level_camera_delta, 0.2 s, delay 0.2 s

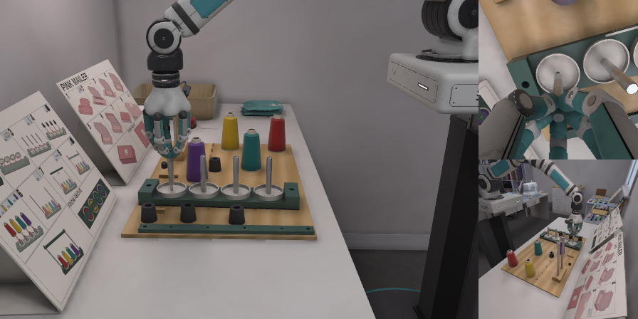R -157 338 963, 0 100 1, 30 1 -95, 7, tips 0 -11 147, 11 -4 146, 7 10 147, -7 10 147, -11 -4 147. Base. Camera 471, 0 35 94, 100 -1 0

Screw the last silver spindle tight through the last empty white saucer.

R499506500500500500493t500512493i486504491m489485489r510486489l516506489 B500500500
